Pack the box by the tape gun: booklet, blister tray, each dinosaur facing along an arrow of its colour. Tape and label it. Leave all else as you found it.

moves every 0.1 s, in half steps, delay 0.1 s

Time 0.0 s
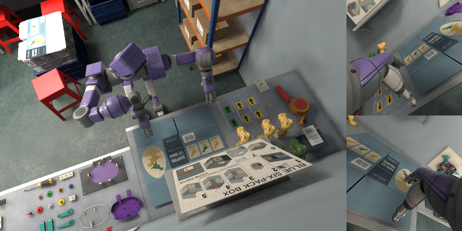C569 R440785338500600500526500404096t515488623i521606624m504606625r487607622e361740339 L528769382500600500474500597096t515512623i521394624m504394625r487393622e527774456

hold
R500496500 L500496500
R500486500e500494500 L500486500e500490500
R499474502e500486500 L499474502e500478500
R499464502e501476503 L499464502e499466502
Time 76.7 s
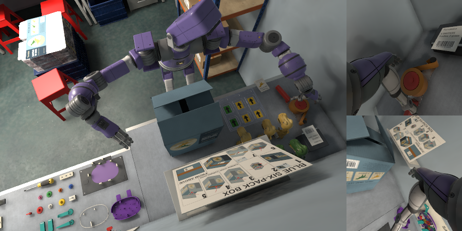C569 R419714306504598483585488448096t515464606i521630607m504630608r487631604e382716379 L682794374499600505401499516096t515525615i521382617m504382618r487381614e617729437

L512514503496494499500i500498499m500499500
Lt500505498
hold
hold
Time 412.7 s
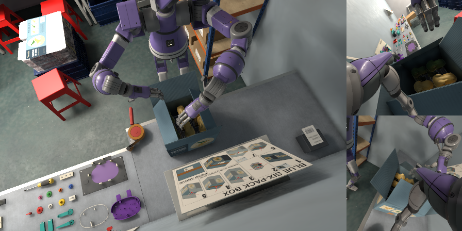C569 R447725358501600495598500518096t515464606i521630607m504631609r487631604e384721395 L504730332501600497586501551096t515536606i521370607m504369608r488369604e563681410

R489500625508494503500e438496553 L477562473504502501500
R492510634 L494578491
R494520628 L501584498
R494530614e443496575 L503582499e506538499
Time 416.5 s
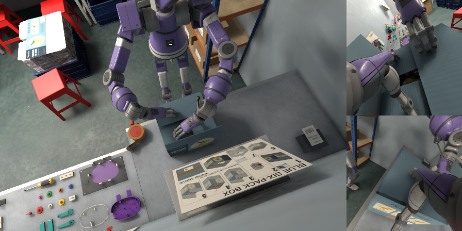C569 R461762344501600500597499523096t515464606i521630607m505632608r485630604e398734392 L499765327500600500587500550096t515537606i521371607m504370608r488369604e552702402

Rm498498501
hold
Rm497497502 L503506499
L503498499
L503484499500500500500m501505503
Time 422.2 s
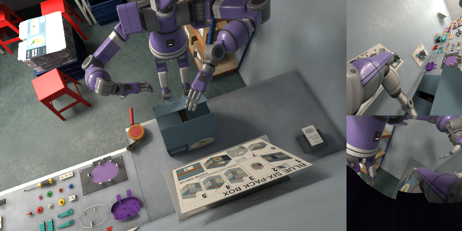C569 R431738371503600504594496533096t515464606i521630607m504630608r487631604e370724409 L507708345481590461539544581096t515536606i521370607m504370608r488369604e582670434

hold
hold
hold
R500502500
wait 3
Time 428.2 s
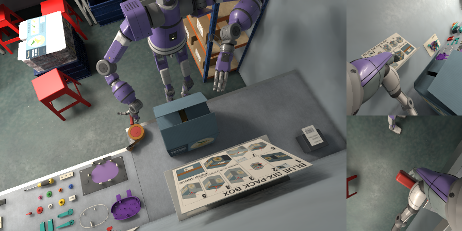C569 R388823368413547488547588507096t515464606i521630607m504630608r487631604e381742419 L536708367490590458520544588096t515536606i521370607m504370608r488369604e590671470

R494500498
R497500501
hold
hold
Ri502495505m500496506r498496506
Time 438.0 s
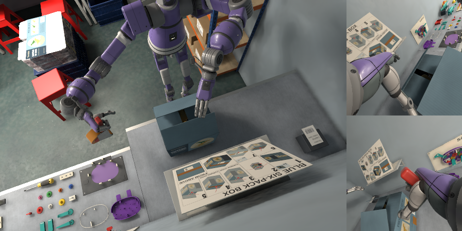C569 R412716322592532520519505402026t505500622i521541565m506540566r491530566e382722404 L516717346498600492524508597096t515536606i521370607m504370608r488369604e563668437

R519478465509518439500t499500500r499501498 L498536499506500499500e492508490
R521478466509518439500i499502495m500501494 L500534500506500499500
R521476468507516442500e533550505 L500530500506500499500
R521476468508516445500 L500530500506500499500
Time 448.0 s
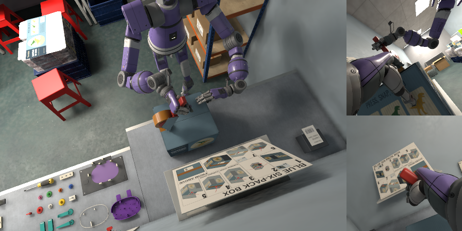C569 R507706332591534477486473405000t502550612i521542565m505541565r489536560e414743396 L523768370426562473558579521096t515512623i521395624m504394625r488393622e572746456

R543518512500500500500 L483516493
R570522521499500504500e554516498 L492508494
R592528528500500507500e574516497 L497506498
R603530530500500507500e587518500
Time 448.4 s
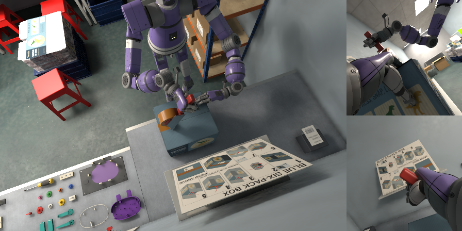C569 R518709336589539477488470405000t502550612i521542565m505541565r489536560e421744395 L519771368426562473558579521096t515512623i521394624m504393625r488393622e569748455

R605530529498502506500e589514504
R606530532498502506500e590512509
R606530532498500506500e589508514 Lm500502500
R600530531499500504500e572494507
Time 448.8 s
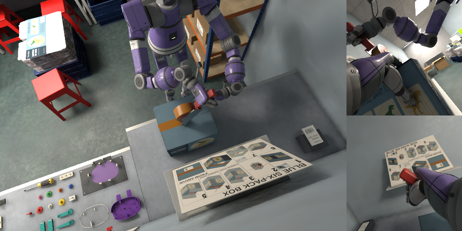C569 R540714343584548474492465407000t502550612i521542565m505541565r489536560e440744393 L519771369426562473558579521096t515512623i521393624m504392625r488393622e569748455

R594528529501500503500e563486503 Li500502501
R589526526501500503500e564490512 Lm500503501
R586528526502500501500e570496521
R586528526500500500500e569496527 Li500503501
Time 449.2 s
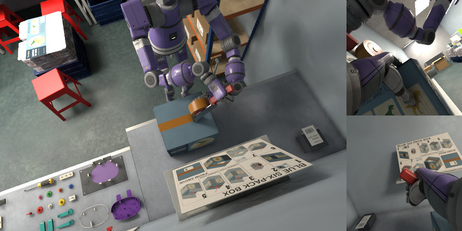C569 R560718349579555473496462408000t502550612i521542565m505541565r489536560e455740394 L519771369426562473558579521096t515512623i521394624m504393625r488393622e569748455

R588530527501500503500e568490524
R586526526502500501500e560472514 Lm500503501
R580526524500502500500e550458507
R569520519500502500500e546454507
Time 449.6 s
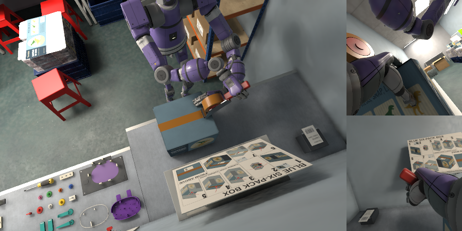C569 R578723355574561472499459409000t502550612i521542565m505541565r489536560e470734397 L519771369426561473558579521096t515512623i521395624m504393625r488393622e569748455

R553518514501500503500e538462508
R541516511501500503500e529466507
R532516509499500504500e524468507 Li500501500
R526518508497500508500i499500499m500499499r501502498e523470508
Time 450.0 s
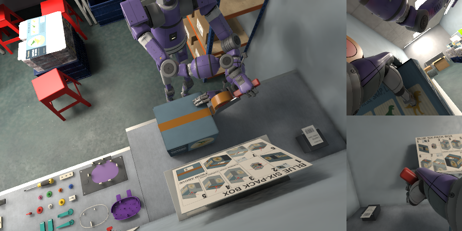C569 R588727358571564471501458409000t502550612i521542564m505541565r489536560e480724398 L519771368426561473558579521096t515512623i521395624m504393626r488393622e569748455

R520528506496500509500m500498498r502504498e521476509 Lm500503500
R514534504497500508500i498500498m500497497r503504498e514482507
R504534501499500509500i498499495m500498496r503503496e506486502
R497526498498500511500i499499494r502502494e501484496 Li500499500
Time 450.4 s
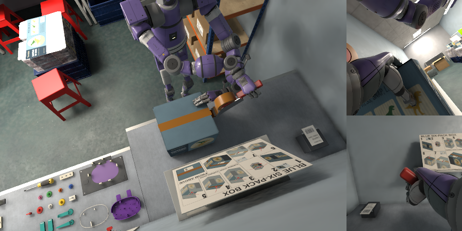C569 R592733359568567470503456410000t503551612i520543566m505539565r491537562e483719400 L519771368426561473558579521096t515512623i521396625m504394625r488393622e569748454

R489518495497500512500m501501496r500501493e497484491
R486510496496500514500i501500493m501502496r497500492e494482491 L500504500m500502500
R488504497497500515500e496486492
R488504497498500513500i501499498m499501500r499501497e498490496
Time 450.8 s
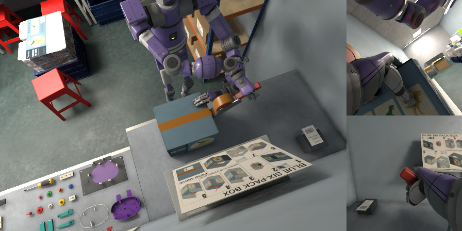C569 R591737359564570468505454411000t503551612i520543565m506539564r491536562e483717399 L519771368426562473558579521096t515512623i521394624m504394625r488393622e569748455

Ri500499497m499502500r499502495e498494496
Ri500499496m499503500
Ri500499494m499504499r499501493 Lm500503501
Rm499503498r499501492
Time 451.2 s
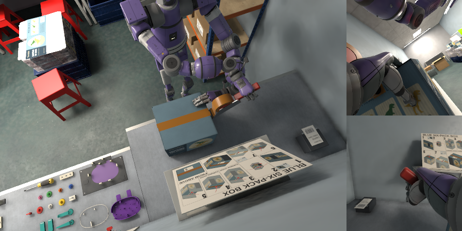C569 R589738358563571468506454411000t503551612i521542566m505540565r490537562e482716398 L519771368426562473558579521096t515512623i521393624m504393625r488393622e569748454

Ri500500493m500503496
Rm501501495
Li499502501
Ri500500498m501499499r500502497 Lm500504501
Rr500502495
Ri500499496m500499498
Ri499499494r500501492
Rm500500496 Li500503501
Ri499500493m500501495
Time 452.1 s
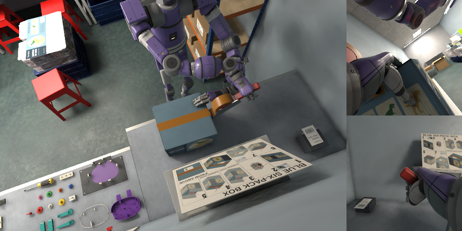C569 R589738358563571468506454411000t503551612i520542565m505540565r491536562e482716398 L519771368426562473558579521096t515512623i521394624m504393625r488393622e569748455

Rr499501492
Lm500505501
R497500501i501500498m500501499r499502496 Li501503501
R496504499i501500497r499502495
R494506498i501500496m500502499 L500504500
R492510497499500504500i501499494r500501493
R491512496501500503500m500502497r500501492
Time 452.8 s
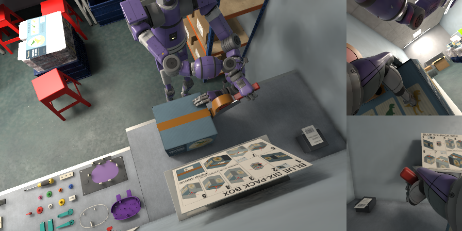C569 R589738358563571468506454411000t503551612i521542566m505540565r490537562e482717398 L519771368426561473558579521096t515512623i521394624m504393625r488393622e569748454

R489514495500500500500i500500493m500501496
R488514497500500500500 L500504500i500503501
R488514497500500500500
R486508496501500498500
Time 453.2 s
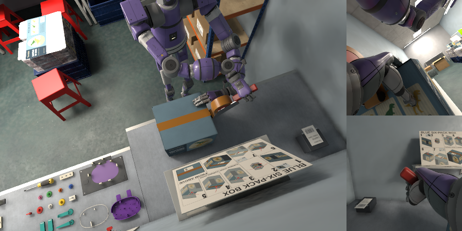C569 R588741358565569468504455411000t503551612i521542565m505540565r491536562e480719397 L519771368426561473558579521096t515512623i521394624m504393625r488393622e569748454

R481500492502498497500
R473482489504498491500e466492475
R466468487506500484500i499500499m500500499r499502497e458488469
R460462485505500482500i499500498r499502496e452494471
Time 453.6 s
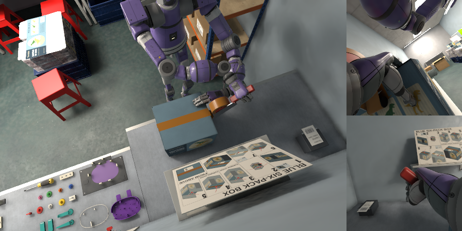C569 R585739357572563470500458409000t503551612i521542565m505540565r491536562e476721395 L519771368426561473558579521096t515512623i521394624m504393625r488393622e569748454

R458462487505500482500i499500496m500500498r499502495e452500475 Li500504501m501506500
R466464489506498484500i499499494m500501497r499501492e460500481
R477472492504498491500i499500494m500501496e471498486
R486484496499500497500i500500493m500502495e484496492 Lm500505501
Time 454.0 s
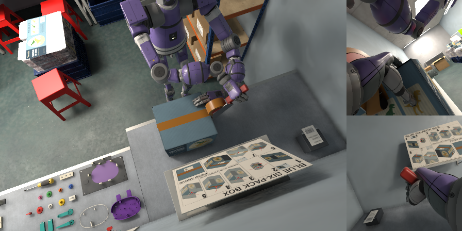C569 R578731355581552473493463407000t503551612i520542565m505540565r490536562e466722390 L519771368426561473558579521096t515512623i521394624m504394625r488393622e569748454

R492492497499500502500m500502495r500501492e492494494
Re498492496 Li499505501
Li499507502
Ri500500498m500500499r500502496 Li499508502
Ri500500497r499502495 Li500510503
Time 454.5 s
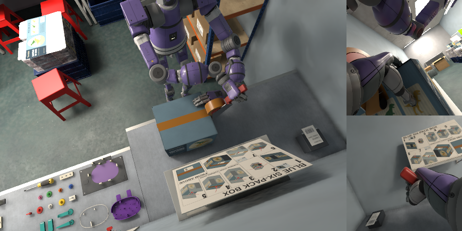C569 R577730355583549474492464407000t503551612i520542565m505540565r491536562e464722389 L519771368426561473558579521096t515512623i521395624m504394625r488393622e569748454

Ri501500496 L500500500500500500500i500510503
Ri501499494m500501498r499501493 Li500511503
Ri501500494m500502497r499501492 Li500511503
Ri500500493m500502496 Li500511503m500503501
Lt500498501i499514503m500505501r500503500
R502498501 Lt500503499i499507502m500499499r500497498
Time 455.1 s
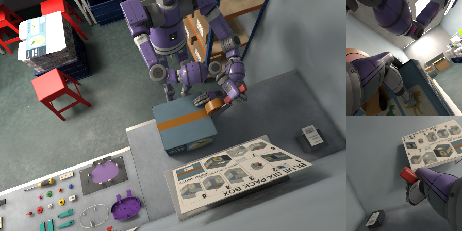C569 R577730355583549474492464407000t503551612i521542565m505540565r490536562e464722389 L519771368425561473557579520096t515512623i521398625m504396626r488393622e569748454

R506498502i499500498m500500499r500502496 Lt500509495i499500500m500493496r500491495
R515498503499500509500i499500497r500502495 Lt500513493i500487495m500487492r500486492
R523494506i499500496m500500498r501502494 Lt501516490i500481489m500480487r500485490
R526484508501502506500i499500494m500501497r501501493 Lt502516488i500476483m500483488r500486490
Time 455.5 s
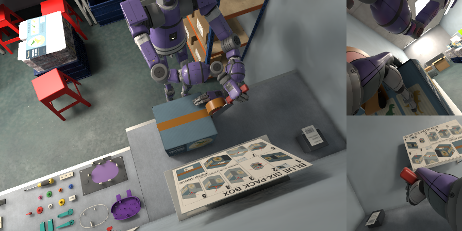C569 R579730355582550474492464407000t503551612i520542566m505540565r490536562e466722390 L519771368426561473558579521096t515522618i520391623m504387620r488383616e569748454

R526472508m500501496r500501492 L500496500501500498500t502512490m500487491r500491493
R523454506501502506500i500500493 L500488500t500506494m500493495r500493494
R517436504500500507500e522452500 L499482502t497502497i501497497
R509424504e513432494 L499478504t498501499
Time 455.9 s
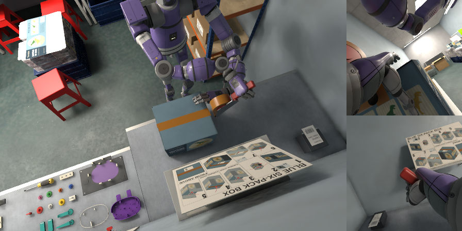C569 R585722356582551473492465407000t503551612i520542565m505540564r491536561e472718392 L519770368426562473558579521096t517536607i521370607m504371609r488371606e569748455

R505422503e509418494 L502476508
R502432504500500507500e505424496 L509476518
R493452503502500508500e496446495 L514478529
R472472503504498515500e476464486 L519480532501496498500
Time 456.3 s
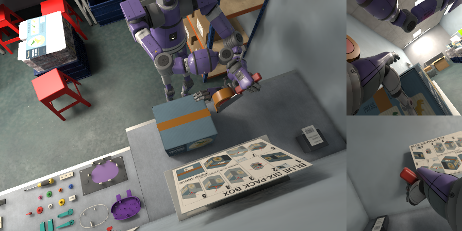C569 R586707357581553473493465407000t503551612i520542565m505540564r491536561e474703391 L521765371426562473558578521096t515537606i521370607m504370608r488369605e573747457

R446482502507496522500e452470478 L522480529502494497500
R416490504511494527500e427470468 L522486514506492494500
R396492505514490533500e411468467 L521486497506490492500
R384496504516490537500 L519488489506488492500
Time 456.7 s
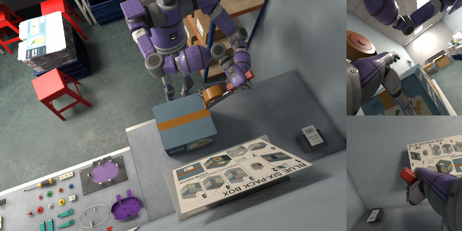C569 R572704358574565480500470405000t503551612i520542565m505540564r491536561e465697386 L526761376430565471560576527096t515537606i521370607m504370608r488369605e579745465

R379494505518488541500 L521484487506488492500
R380496507518488541500 L521488487508488491500
R383494506517488540500e420468494 L519486486506488492500
R381494505518490541500e422468498 L521488487506488492500
